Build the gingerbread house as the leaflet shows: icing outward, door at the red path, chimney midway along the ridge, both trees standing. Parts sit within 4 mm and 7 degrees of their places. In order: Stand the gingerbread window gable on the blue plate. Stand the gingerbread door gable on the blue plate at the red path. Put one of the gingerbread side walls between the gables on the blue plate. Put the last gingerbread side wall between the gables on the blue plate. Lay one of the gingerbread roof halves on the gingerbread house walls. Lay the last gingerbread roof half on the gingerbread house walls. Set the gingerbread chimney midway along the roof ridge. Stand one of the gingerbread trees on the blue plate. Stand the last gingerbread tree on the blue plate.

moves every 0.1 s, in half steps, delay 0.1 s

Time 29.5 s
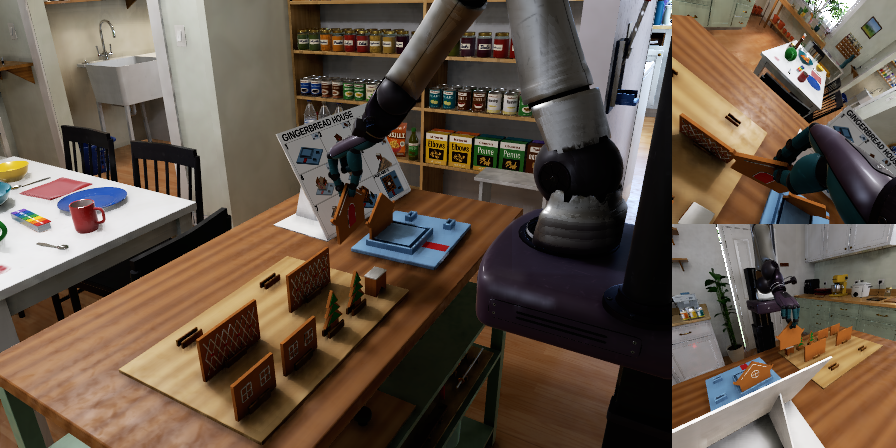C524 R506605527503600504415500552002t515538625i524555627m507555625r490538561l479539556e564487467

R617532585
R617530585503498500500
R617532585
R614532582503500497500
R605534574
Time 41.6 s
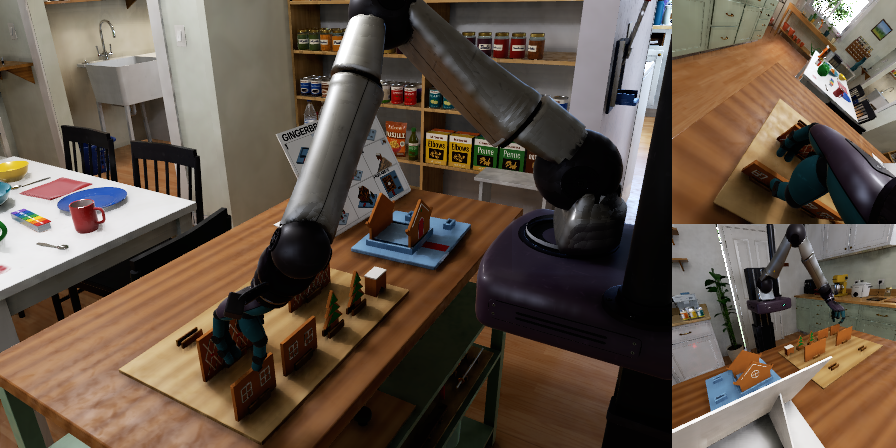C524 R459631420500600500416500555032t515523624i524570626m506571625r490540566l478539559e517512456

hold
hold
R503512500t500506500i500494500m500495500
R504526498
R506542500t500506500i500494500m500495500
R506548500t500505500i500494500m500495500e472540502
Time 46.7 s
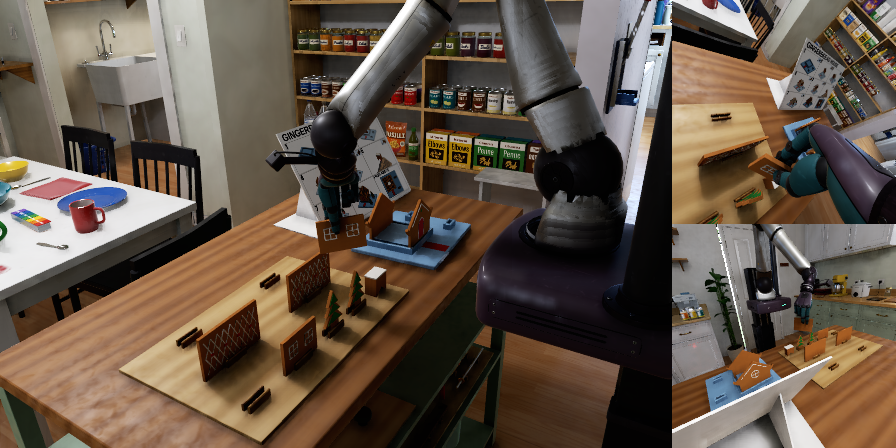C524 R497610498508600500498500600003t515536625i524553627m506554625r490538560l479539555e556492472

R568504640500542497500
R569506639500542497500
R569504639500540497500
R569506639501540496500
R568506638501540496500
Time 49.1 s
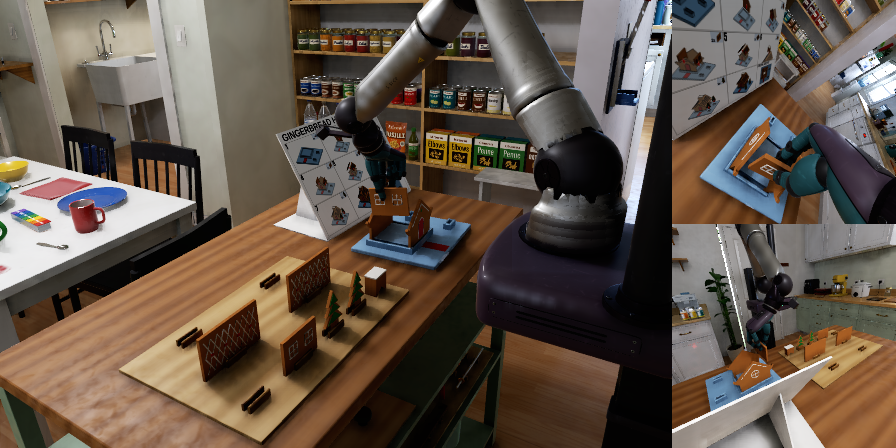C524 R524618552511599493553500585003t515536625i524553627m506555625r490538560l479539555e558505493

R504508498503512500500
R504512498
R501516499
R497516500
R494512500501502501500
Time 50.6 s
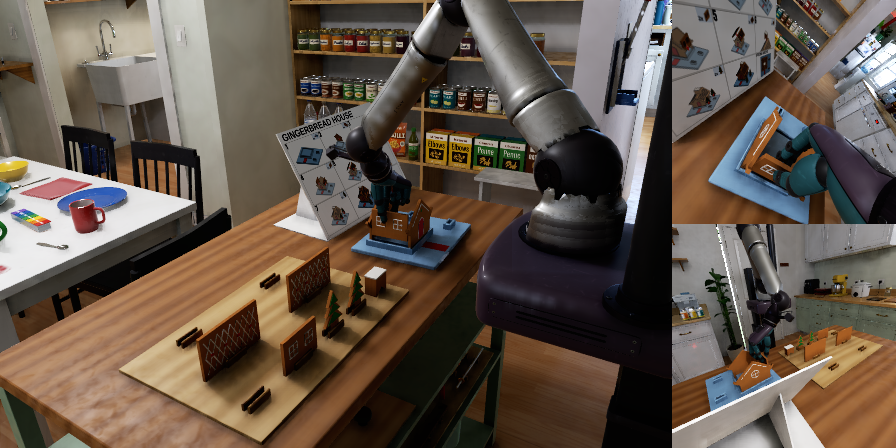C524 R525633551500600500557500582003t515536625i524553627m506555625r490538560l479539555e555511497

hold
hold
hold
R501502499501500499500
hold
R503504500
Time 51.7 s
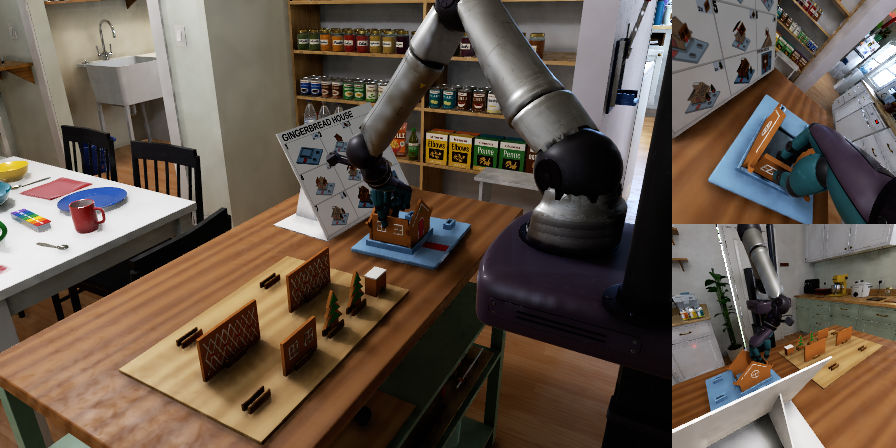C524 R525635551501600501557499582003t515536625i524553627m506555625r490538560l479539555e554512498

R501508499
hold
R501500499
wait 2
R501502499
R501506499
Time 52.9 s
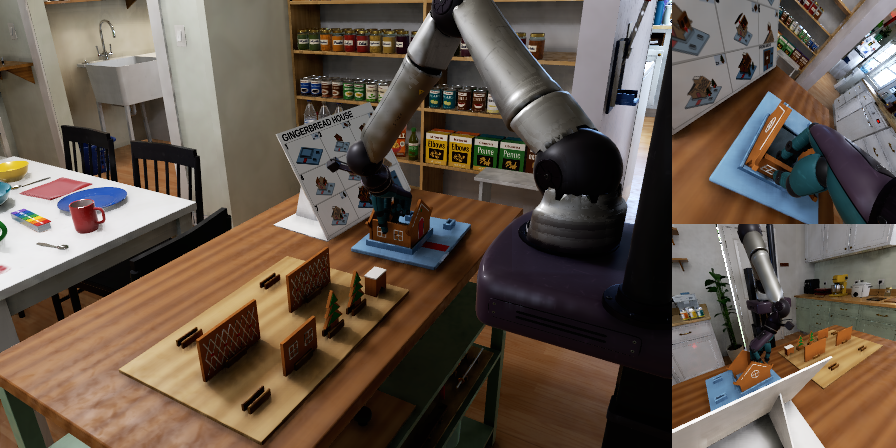C524 R525639551501600501557499582003t515536625i524553627m506555625r490538560l479539555e553515499

hold
hold
Rt501507498i499495499m500497499
Rt500502499i500498499m500499499
R501500499t500499500i500501500m500501500l500500501
Rt500498500i500504500m500504500l500500501
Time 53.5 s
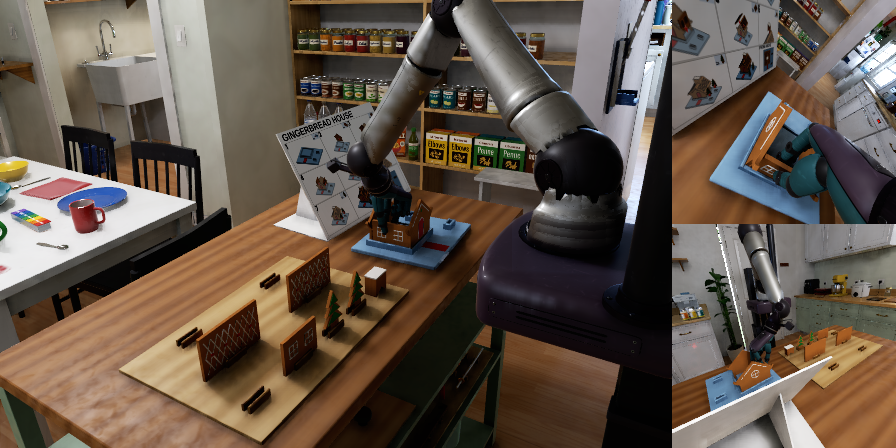C524 R525639551501600501557499582004t514534625i524552626m506554625r490538560l479539555e552515499

Rt500496500i500508501m500506501l501500500
Rt501496499i500510498m500505500r500500502l500500502
Ri500510498m500503500r500501505
Rt501501500i500509500
Ri500503500l500500502
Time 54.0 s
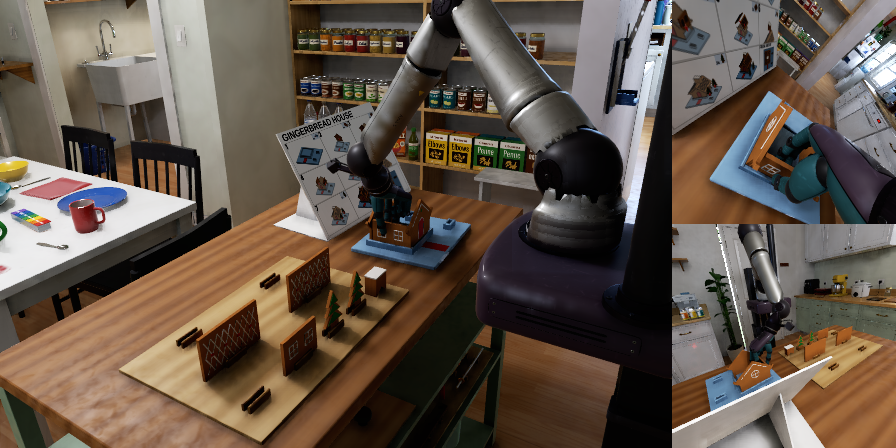C524 R525639551501600501557499582016t515530624i524561625m506561625r490539563l478539557e552515499

hold
Rr500501501
Rt500501500i500499500r500501501l501500501
Rr500501501
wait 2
R500480494t500491500i500509500m500509500
R496460489499496501500
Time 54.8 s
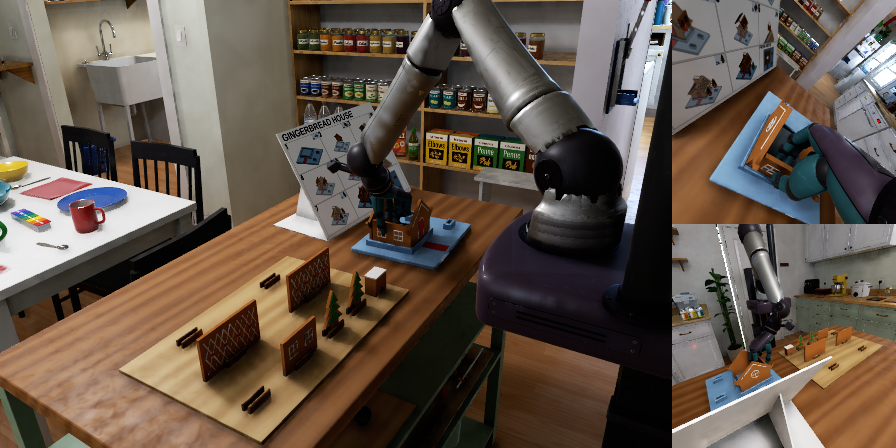C524 R525639551501600501557499582014t515532625i524561625m506561625r490540566l479539559e553514499

R490442475499490501500
R485436457500482500500
R473438434500472500500m500501500
R462442413500464500500
R456448396500456500500
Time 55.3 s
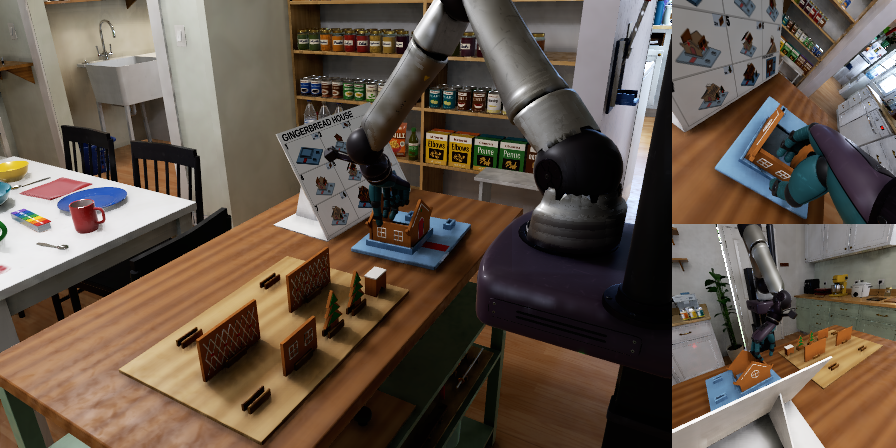C524 R522629544500600501548499587032t515523625i524570625m506570625r490540566l479539559e556504491

R451452387500452500500
R450454381499450499500
R449454380499450499500
R449456380497450500500
R449458380499448501500
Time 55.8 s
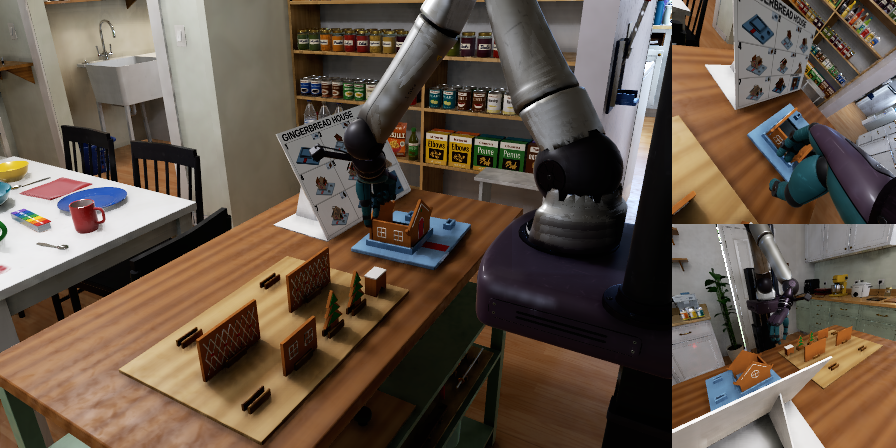C524 R511619522500600501518499598032t515523625i524570625m506570625r490540566l479539559e557494478

R449462380499448501500
R450470381500448500500
R450484381499448499500
R450498381499448499500
R450516381497448500500
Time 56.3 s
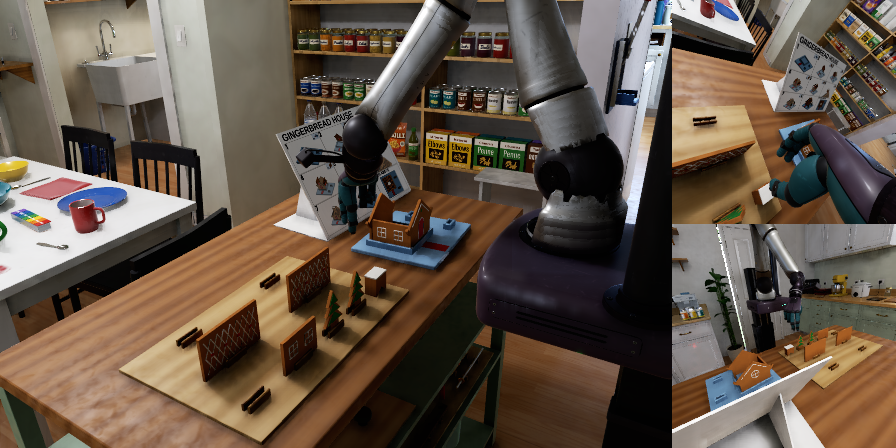C524 R500613499500600501482499598032t515523625i524570625m506570625r490540566l479539559e558489468

R450528381499448501500e460516502
R449538380499448501500e448524510
R450542381500450500500e440532514
R450544381500450500500
R450544381499450501500
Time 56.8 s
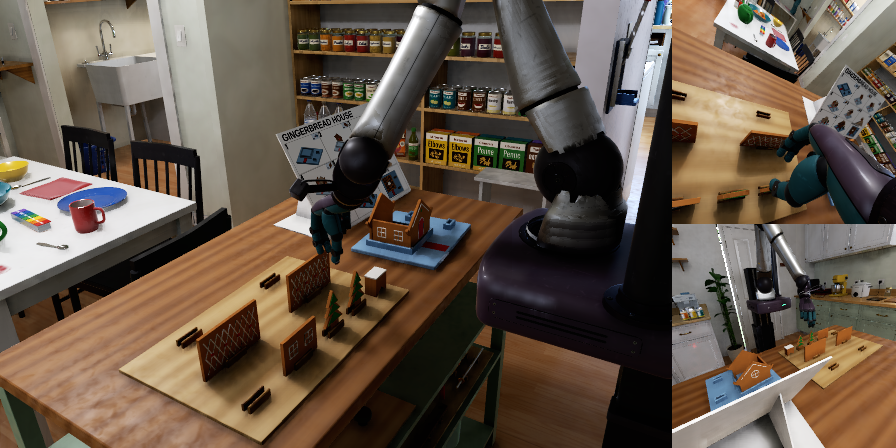C524 R490619475500600500449500586032t515523625i524570625m506570625r490540566l479539559e548493469

R450544381499448501500
R452544385499450501500
R456540396500454500500
R462534410500462500500
R472524432499470501500
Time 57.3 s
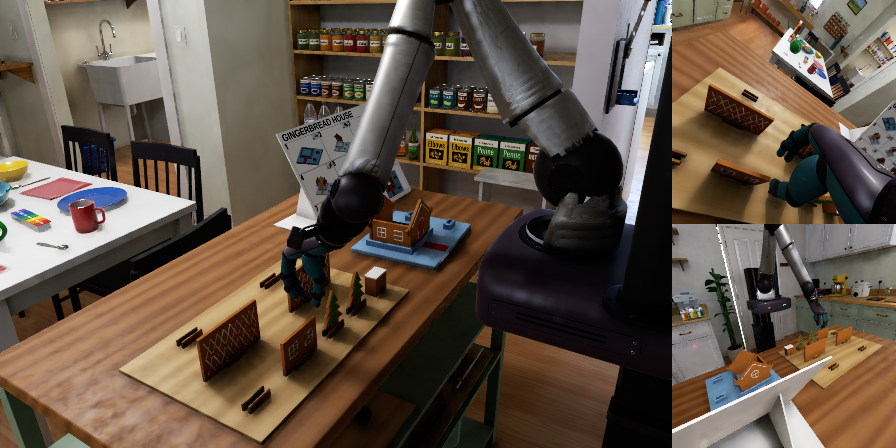C524 R479628453500600500424500565032t515523625i524570625m506570625r490540566l479539559e534502469

R483516453499480501500
R491508474499488501500
hold
hold
hold
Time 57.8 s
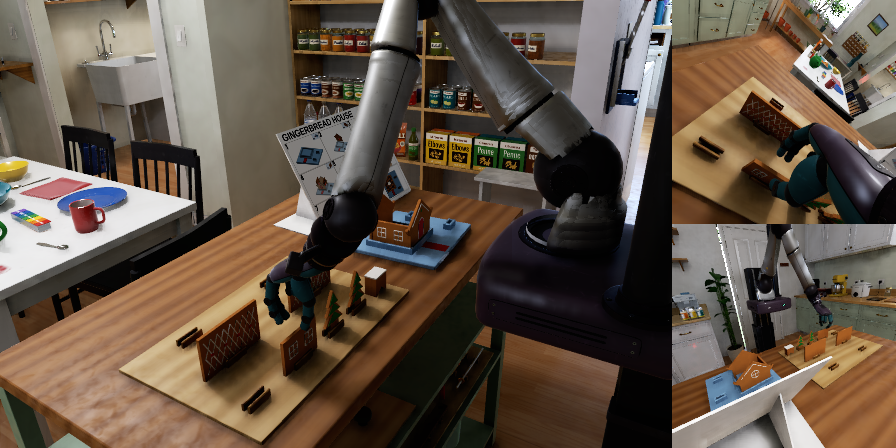C524 R476631445500600500417500555032t515523625i524570625m506570625r490540566l479539559e530504468

hold
hold
hold
R503498503
R504498504
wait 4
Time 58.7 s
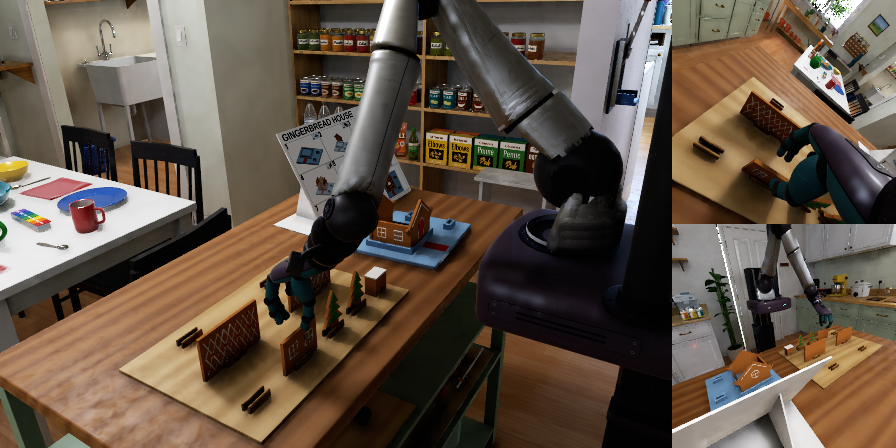C524 R476631446500600500417500555032t515523625i524570625m506570625r490540566l479539559e531504468

R503512500t500506500i500495500m500495500
R503526500e478528515
R503542500t500506500i500495500m500495500
R503548500t500505500i500495500m500495500
R503544500t500505500i500495500m500495500
R503534500t500505500i500495500m500495500
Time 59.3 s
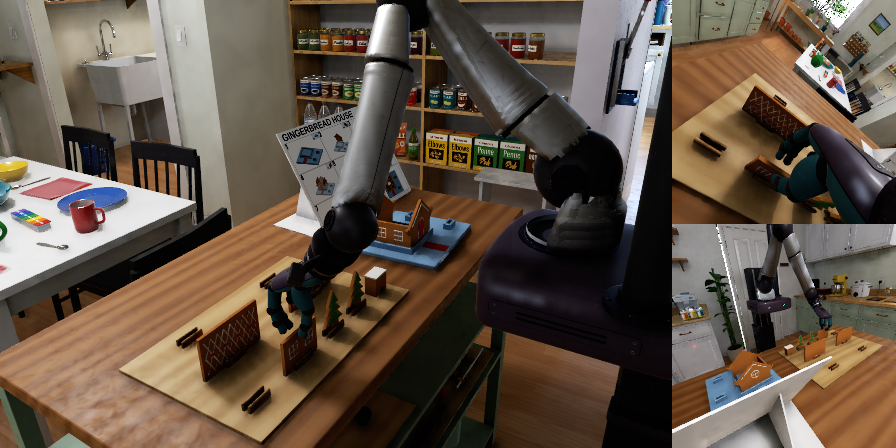C524 R476637445500600500417500555017t515531625i524563625m506563625r490540566l479539559e525511471

Rt500505500i500495500m500495500
Rt500506500i500495500m500495500
Rt500506500i500494500m500495500
Ri500494500m500495500
R501500501t500504498i500498499m500498499
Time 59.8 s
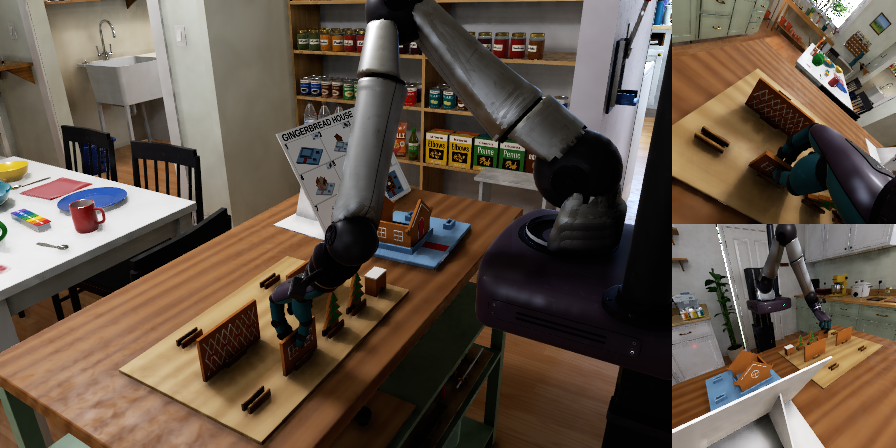C524 R476641445500600500417500555004t515537625i524556626m506556626r490540566l479539559e523513471

Rt500509496i499498498m500498498r500500499l500500499
Rt501514495i499496498m500496497r500500497l500500497
Ri499495498
Rm499494497r500500497l501500497
Ri498494497r500500497l501501498
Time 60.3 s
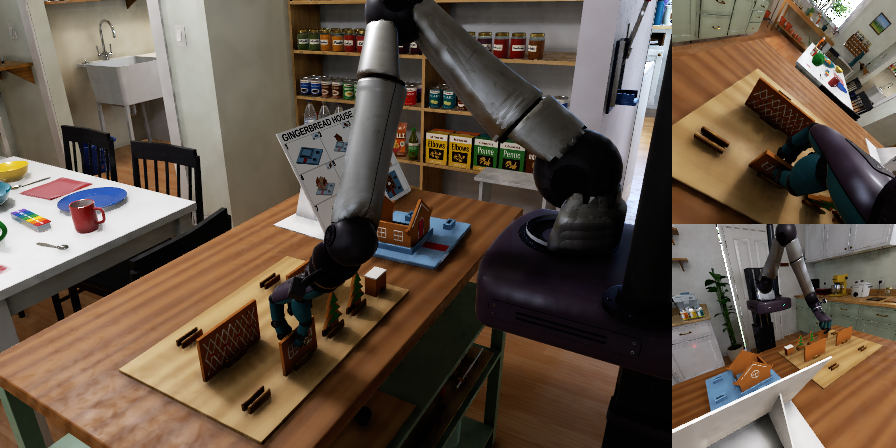C524 R476641445500600500417500555002t515539624i524556626m507556625r490540563l479539557e523513471

Ri498494498r500499498l501501498
hold
Rr500498499
hold
Rr500499498
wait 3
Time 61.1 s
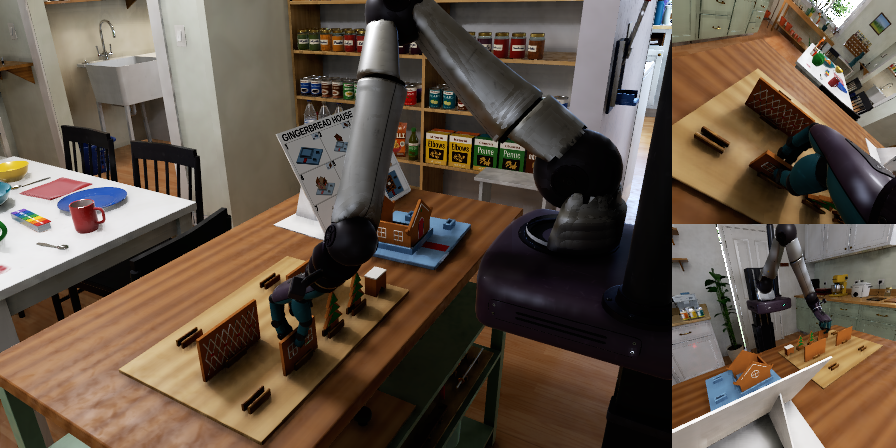C524 R476641445500600500417500555002t515539624i523556626m506556625r491538559l479540554e523513471

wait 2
R504480501500498500500
R504462501500496500500
R505438510500490500500
R508426521500484500500
R514422547501476499500
R521426572503470500500
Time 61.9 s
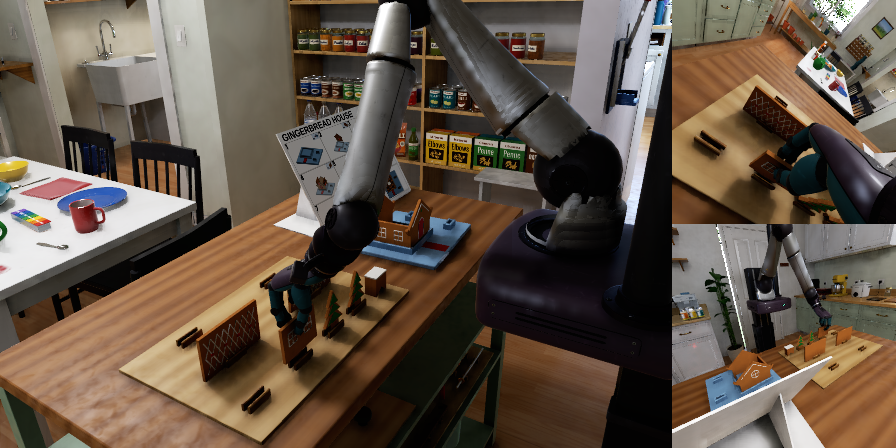C524 R477632447500600500414500550002t515539624i523556626m506556625r491538559l479540554e534503470

R526438600503464500500e612442524
R533452623503460500500e613458539
R537462637504458498500e611474550
R540468645504456498500
R541468646504456498500
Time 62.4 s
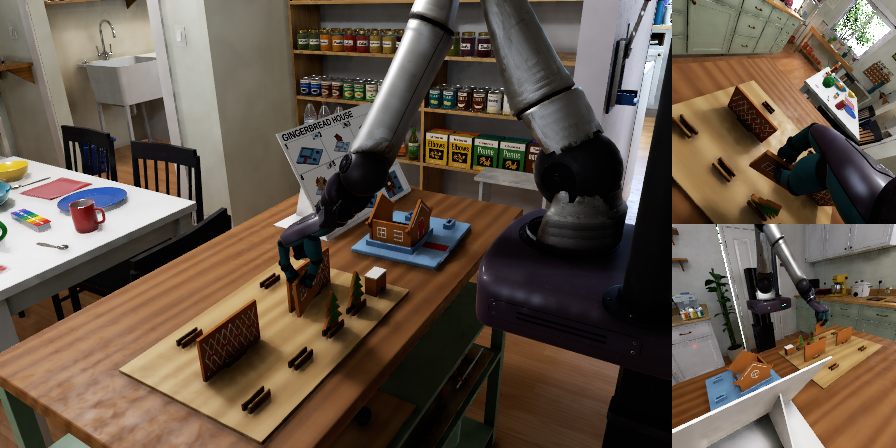C524 R481621468501600502404500527002t515539624i523556626m506556625r491538559l479540554e555494477

R543468648503456500500
R543470648503456500500
R543470648503458500500
R543470648503458500500
R544470646503458500500
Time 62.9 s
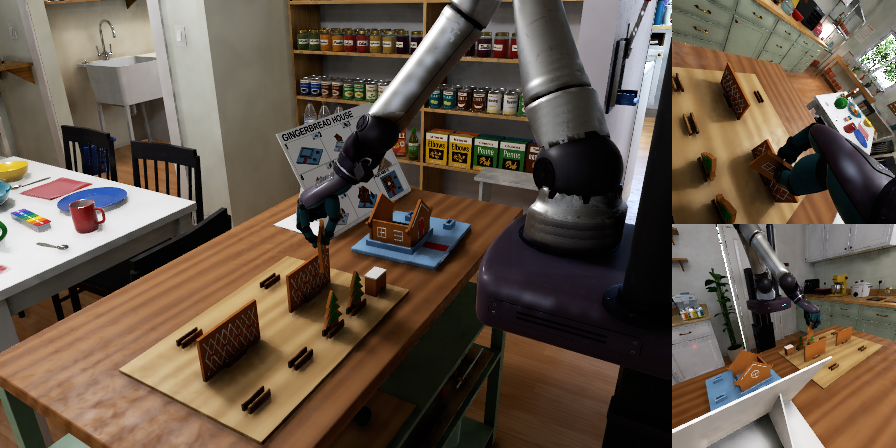C524 R489615497500600505400500497002t515539624i523556626m506556625r491538559l479540554e574497488

R550472643504456501500e560538550
R559474638504456501500
R572476630504456501500
R584478622503458500500
R596482617501458501500
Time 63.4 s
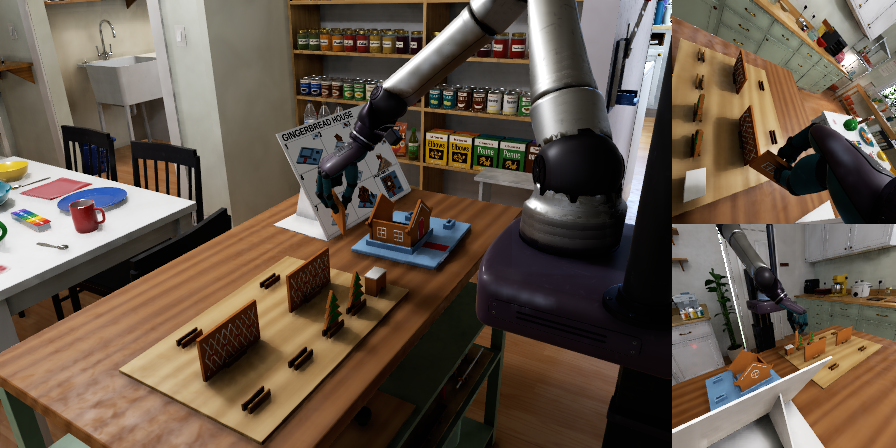C524 R500610525498600507405500468002t515539624i523556626m506556625r491538559l479540554e586505497

R603484613501458501500
R607486611503456503500
R609486610504456501500
R610488608504456501500
R608488607503456500500
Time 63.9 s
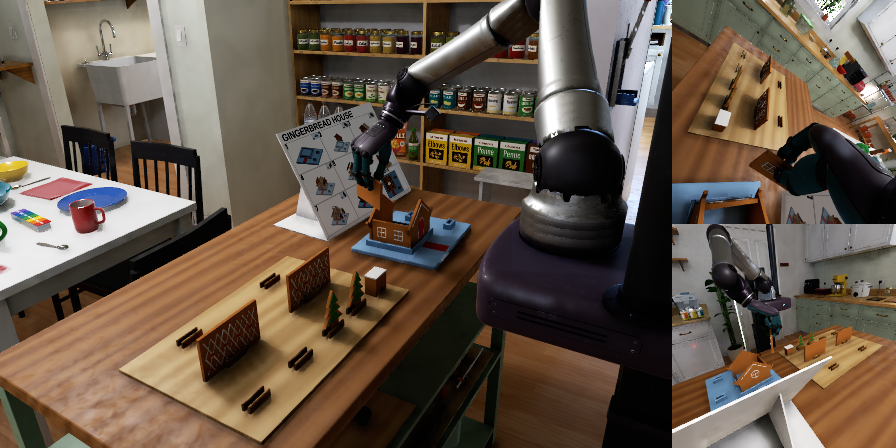C524 R520607548494599508419500441002t515539624i523556626m506556625r491538559l479540554e595515505

R605494604501458501500
R599500599501458501500
R584518583501460501500
R568534565501464501500
R544548541503472500500
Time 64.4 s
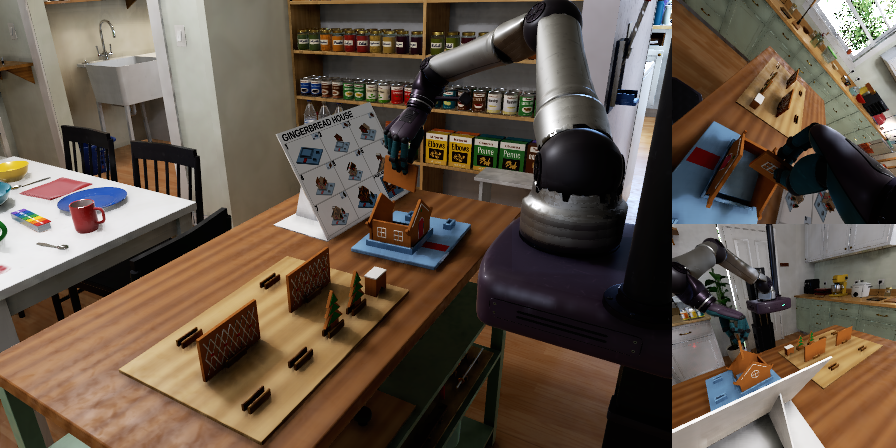C524 R540608568490599507439500421002t515539624i523556626m506556625r491538559l479540554e595531514

R525552523503480500500
R510544509
R506532502500494500500
R503518500
R501508499500498500500
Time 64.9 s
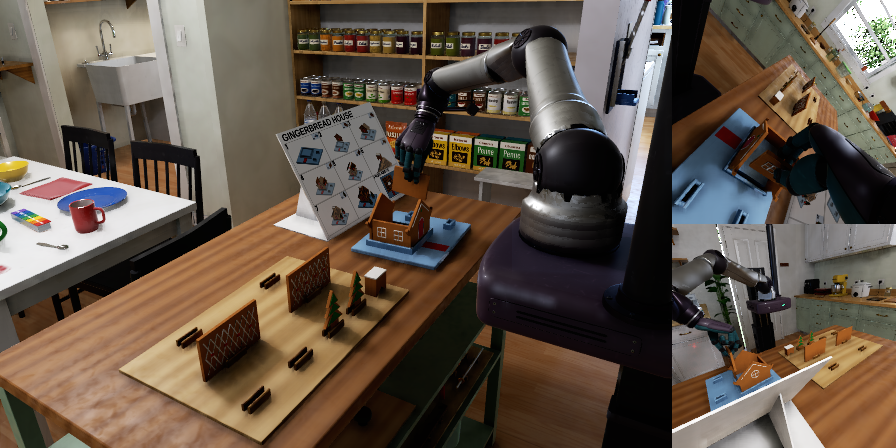C524 R544616572489599507449500414002t515539624i523556626m506556625r491538559l479540554e593538517

R500502497
hold
hold
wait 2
R498498493
hold
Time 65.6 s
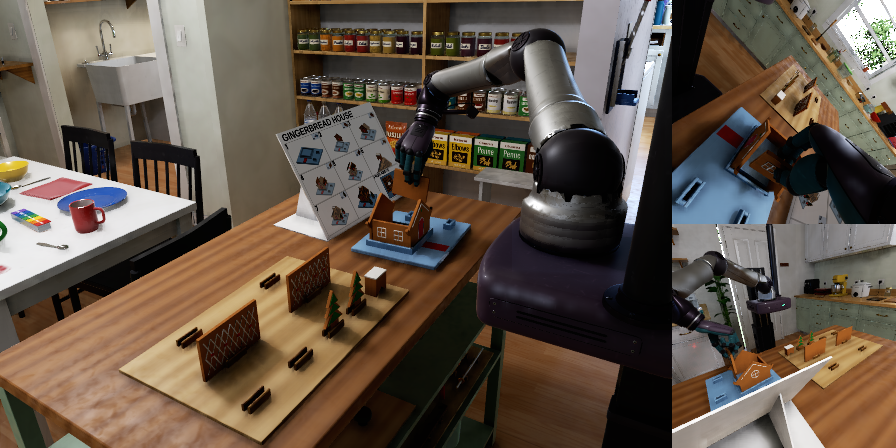C524 R544617572489599507449500414002t515539624i523556626m506556625r491538559l479540554e593539518

hold
hold
hold
R501502499497500500500
R501506499496498502500
R503508500493498502500
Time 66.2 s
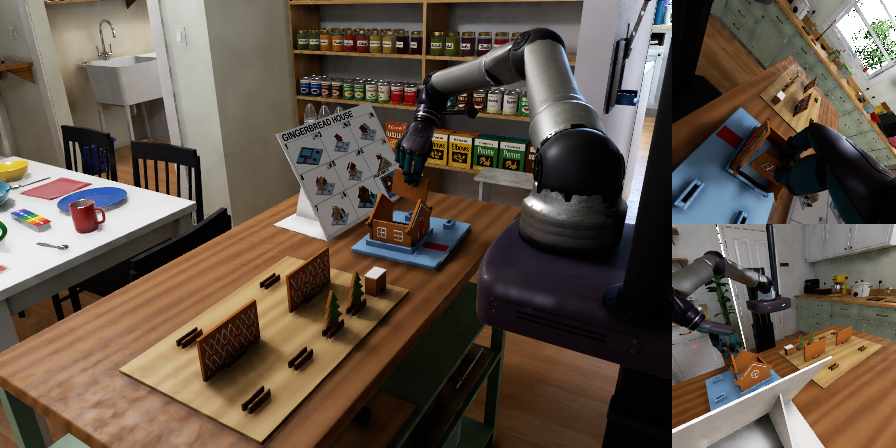C524 R544618572489599505449499414002t515539624i523556626m506556625r491538559l479540554e593539518

R501508501
R501512499496498502500
R503516497
R504516496
R507512495499500499500
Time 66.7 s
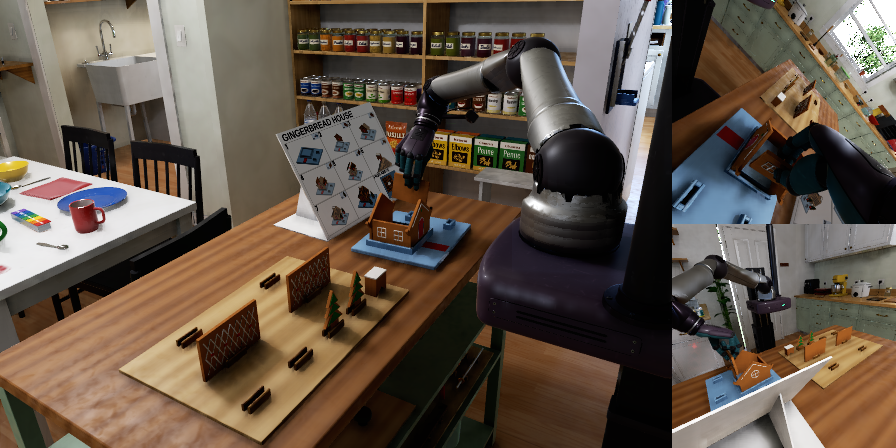C524 R544620572488599502450496413002t515539624i523556626m506556625r491538559l479540554e592543519

R504512496497500495500
R499512499495500488500
R493520502492500485500
R489528504492500485500
R490540502492500488500
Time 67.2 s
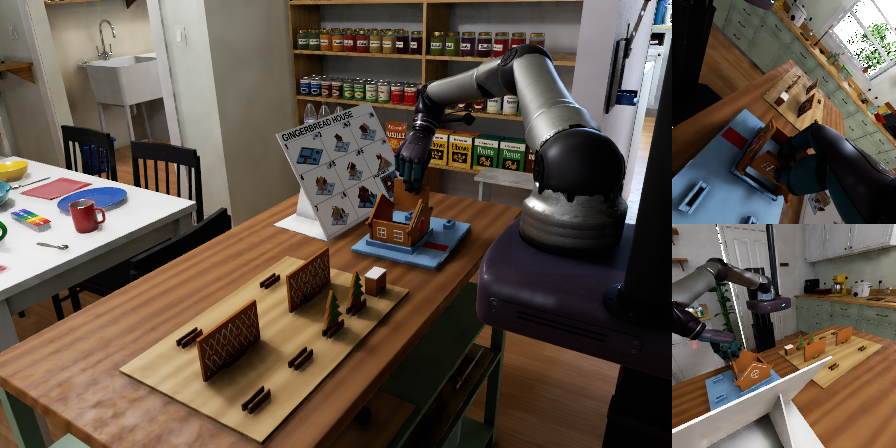C524 R544624572494600499450496413002t515539624i523556626m506556625r491538559l479540554e587548521

R494548500
R497548497498500496500
R500542497500500497500
R500528497
hold
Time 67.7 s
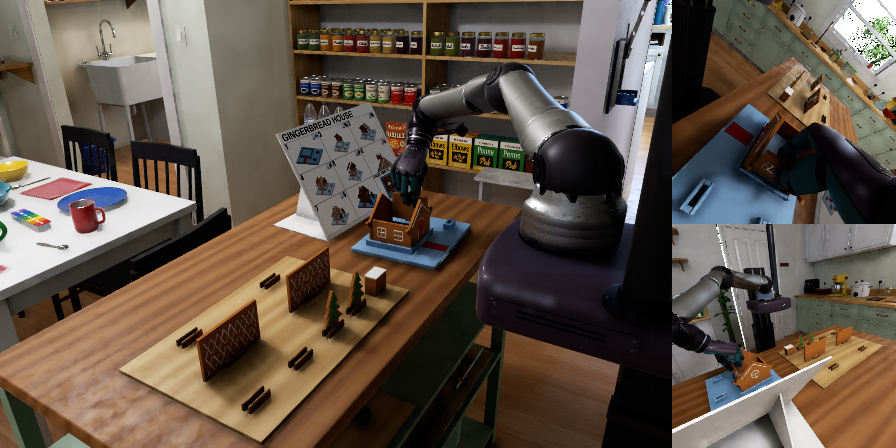C524 R543633573498600496450496414002t515539624i523556626m506556625r491538559l479540554e583555522

hold
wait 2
R501500499
hold
R501502499
hold
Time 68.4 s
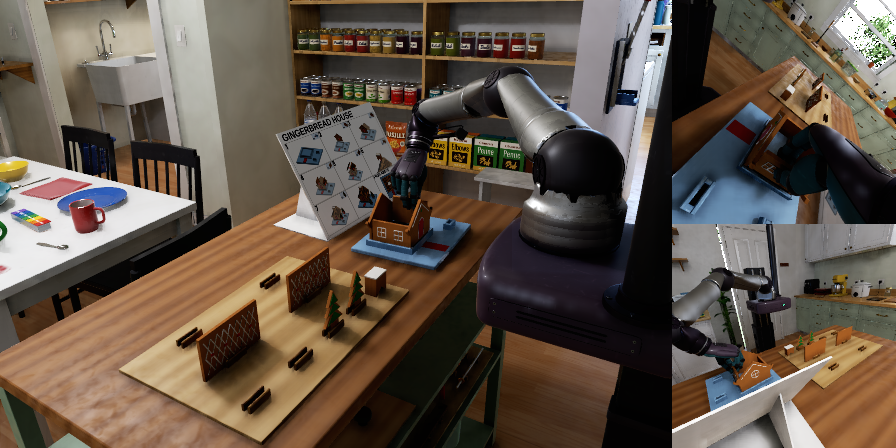C524 R543634573498600496450496414002t515539624i523556626m506556625r491538559l479540554e583556522

R500504497
R500508497
R500510497
R501512496
hold
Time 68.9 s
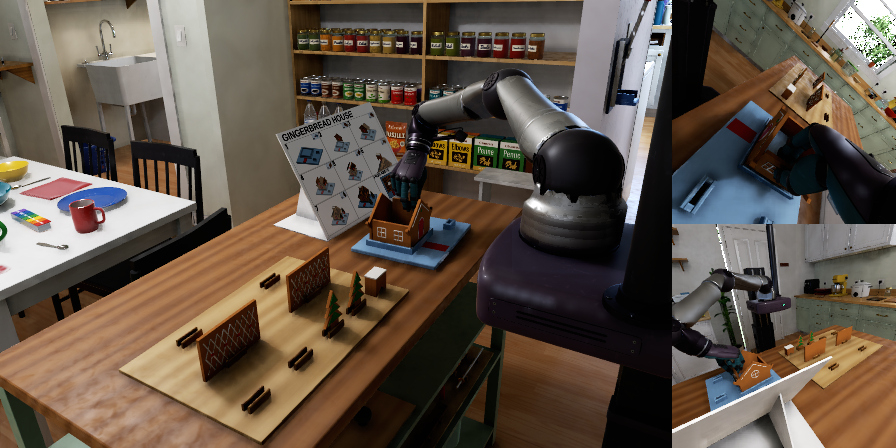C524 R543636573498600496450496414002t515539624i523556626m506556625r491538559l479540554e582557522

hold
hold
hold
R500502497
R500506497499500499500
R500510497
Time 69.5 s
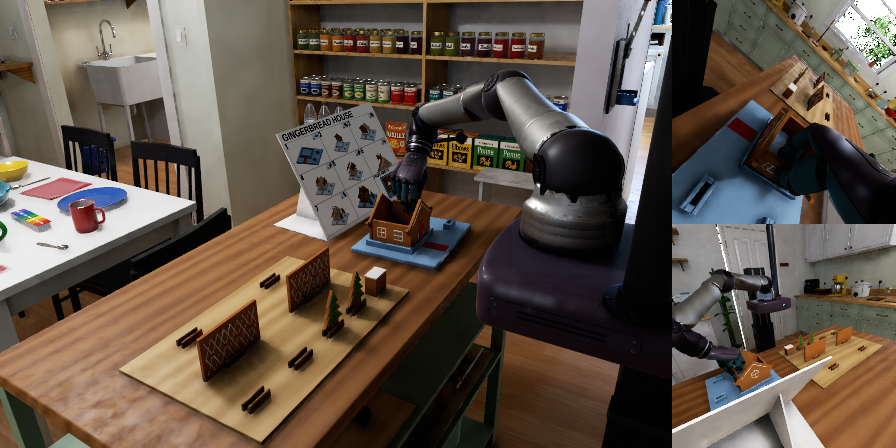C524 R543637573498600496450496414002t515539624i523556626m506556625r491538559l479540554e582558522

R500512497
R500510497
R500508497
hold
R500502497
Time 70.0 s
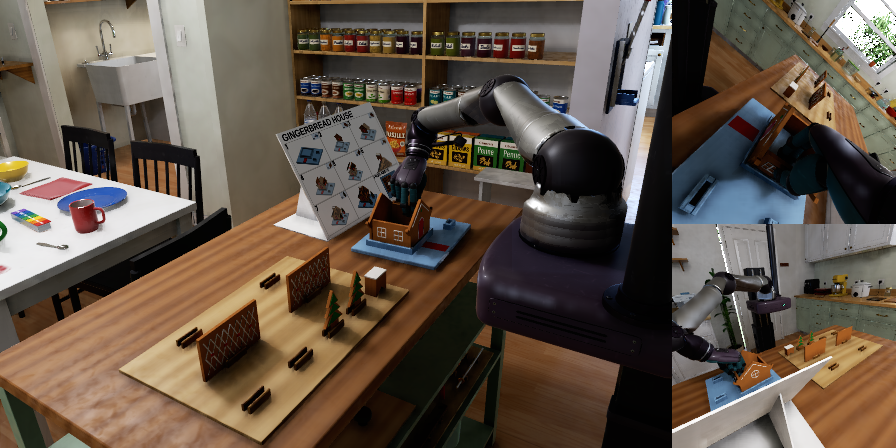C524 R543639573499600495450496414002t515539624i523556626m506556625r491538559l479540554e581560523

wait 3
Rt501509497i499495498m500496498
Rt500503499i500498499m500499499
Rt500499500i500501500m500501500
Rt500497500i500503500m500503500
Rt500495500i500505500m500505500
hold
R503496497t500497500m500502500r500500502l500500502
Rr500501503l500499503
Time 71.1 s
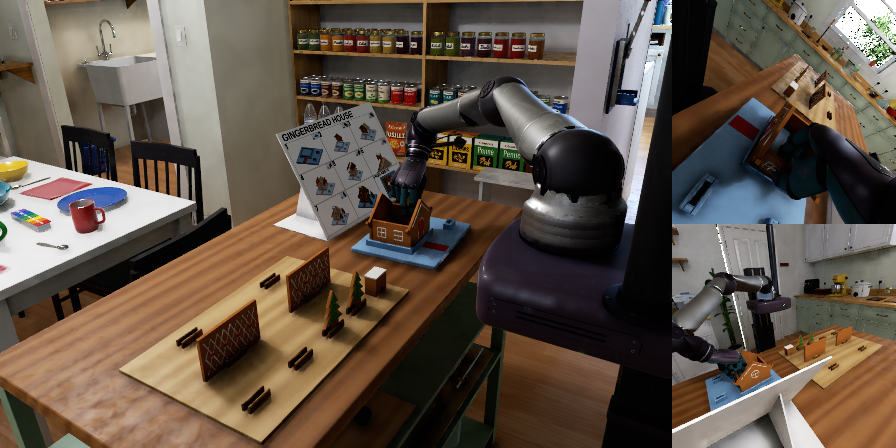C524 R543640573499600495450496414013t515533625i524561625m506561625r491538559l479540554e581560523

Rr500500503l500499504
Rr499502504
R500498497
Rr500502503l500500501
Rl500500501
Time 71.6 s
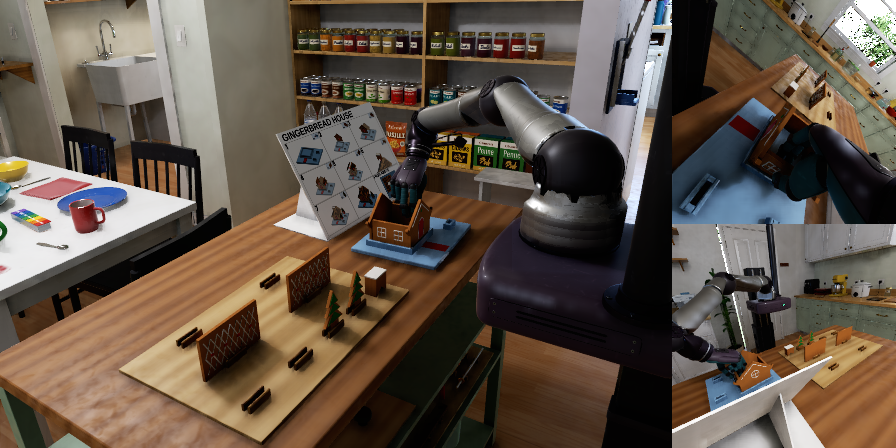C524 R543639573499600495450496414014t515532624i524562626m506561625r490540565l479539559e581560523

hold
hold
R498480496t500491500i500509500m501509500
R497460492500504500500
R486440482500510500500
R478432470500518500500i500502500
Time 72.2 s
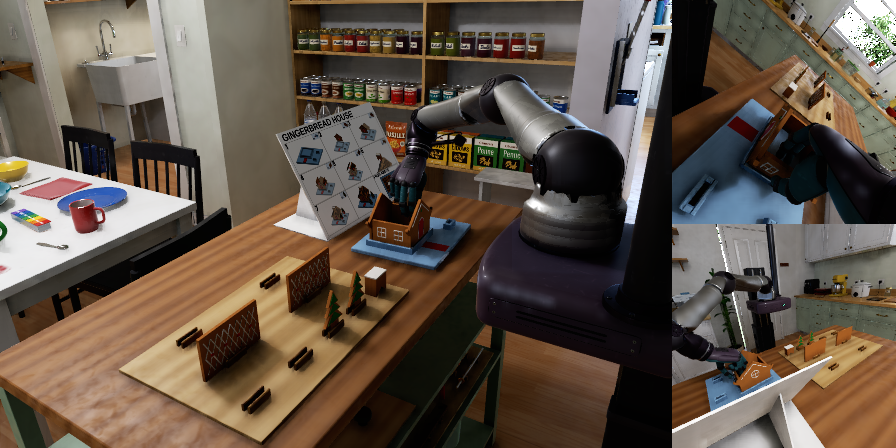C524 R543636572499600495449496414029t515525625i524570626m507569625r491540566l479539559e583556522

R462432456503528500500
R451436441503538500500
R440442428503544500500
R437446420500550500500
R434448418500552500500
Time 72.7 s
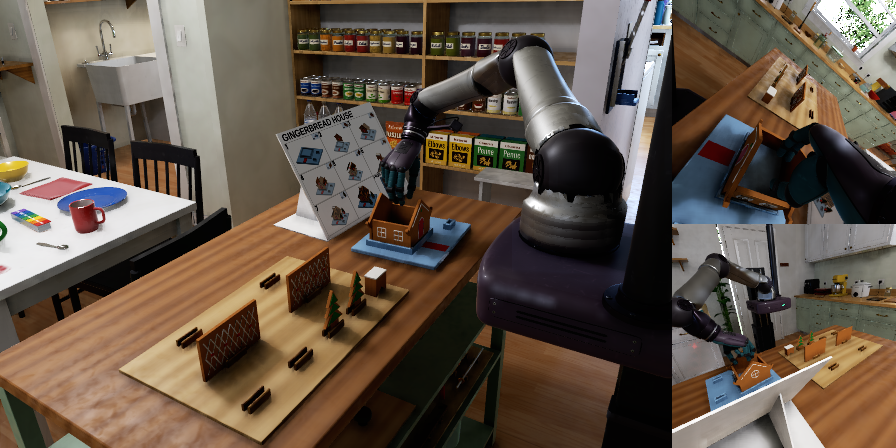C524 R534624563499600497432497427032t515524624i524570626m507570625r491540566l479539559e591535517

R433450416500552500500
R433450416500552500500
R431452415500552500500
R433454416501552501500
R433462416501552501500
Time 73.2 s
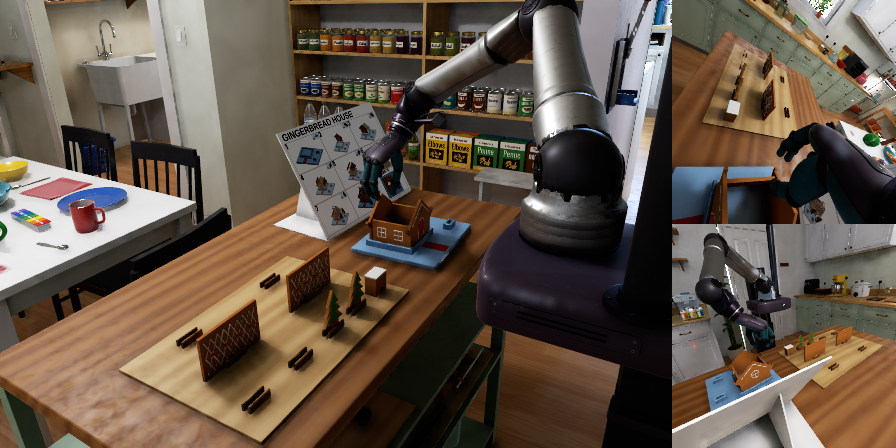C524 R520614548499600498410498455032t515524624i524570626m507570625r491540566l479539559e593516506

R433476416503552500500
R431490415501552499500
R431508415501552499500
R431522415500552500500
R431532415500552500500
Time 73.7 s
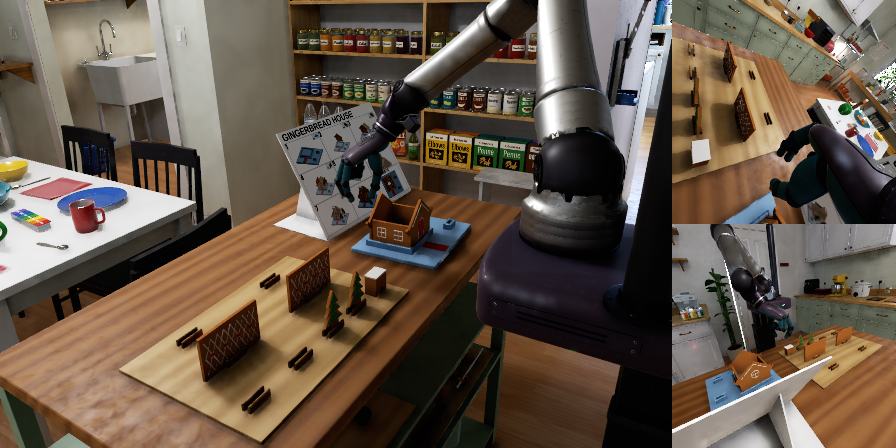C524 R506612532499600499401499490032t515524624i524570626m507570625r491540566l479539559e588504496

R431536415500552500500
R431538415501552499500
R431538418501552499500
R431538418501552499500
R434538420501550499500
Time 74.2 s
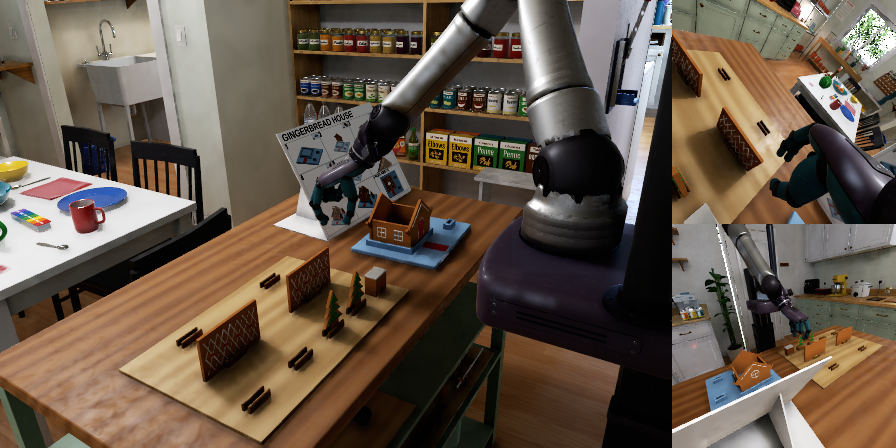C524 R492619515500600499403500525032t515524624i524570626m507570625r491540566l479539559e570500491

R440534426501546499500
R449528436503540500500
R463520451503530500500
R475514467503522500500
R488508481
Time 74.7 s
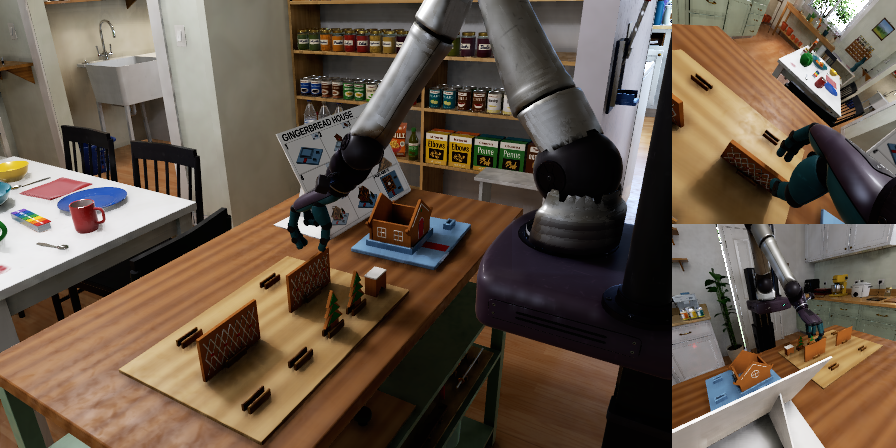C524 R481626503500600500414500552032t515524624i524570626m507570625r491540566l479539559e551499481

hold
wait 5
R501500501
hold
hold
hold
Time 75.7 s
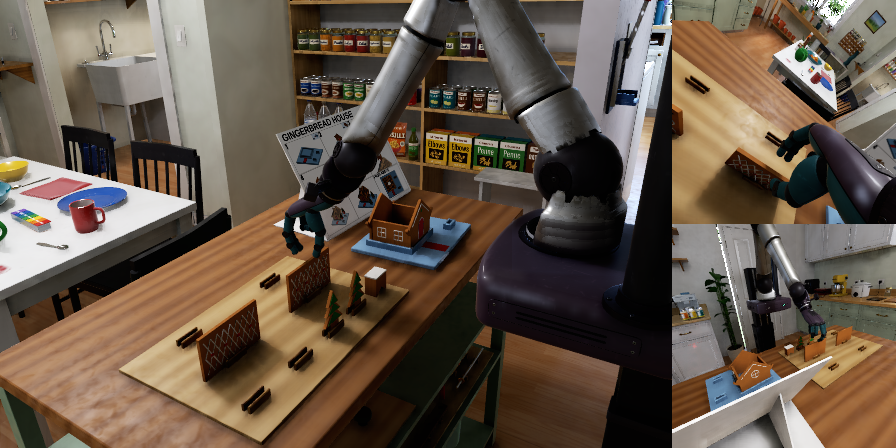C524 R479627501500600500416500555032t515524624i524570626m507570625r491540566l479539559e549499480

R503518500t500506500i500494500m500496500e500518527
R503536500
R504546501t500506500i500494500m500495500
R503542500t500505500i500494500m500495500
R503528500499500501500t500504500i500494500m500495500
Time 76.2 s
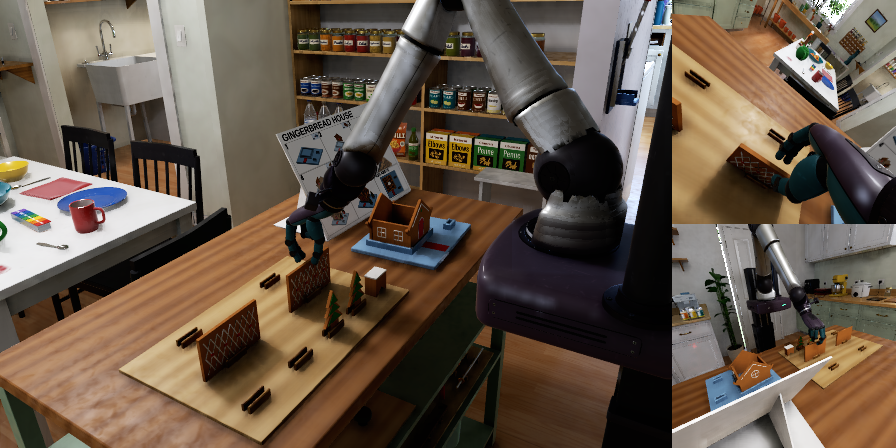C524 R480633501500600500416500555018t515531624i524563626m507565625r491540566l479539559e548504486

Rt500504500i500494500m500495500
Rt500504500i500494500m500495500
Rt500505500i500494500m500495500
Rt500505500i500494500m500495500
Rt500501500i500498499m500495500
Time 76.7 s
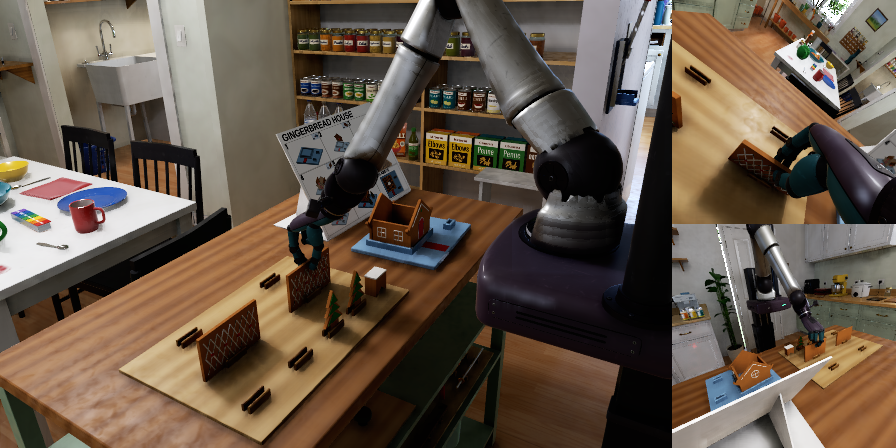C524 R480634501500600500416500555005t515536625i524555627m507557625r491540566l479539559e548506488

Rt500500499m500495500
Rt500504499i499496499m499499500
Rt501509498i499494499m499499499r499500499
Rt501514496i499493498m499498498r500500497l500500498
Rt501515495i498492497m500495497r500500497l501500497
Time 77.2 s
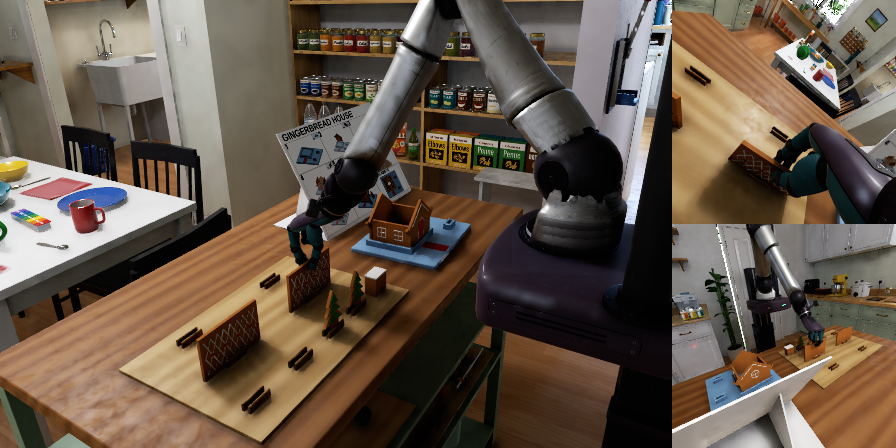C524 R480634501500600500416500555003t515536625i525554626m506555625r490540565l479539559e548506488

Rr500500497
Rr500500497l501501497
Rr500500497
Rr500499499l500500498
Ri499494498r500498499
hold
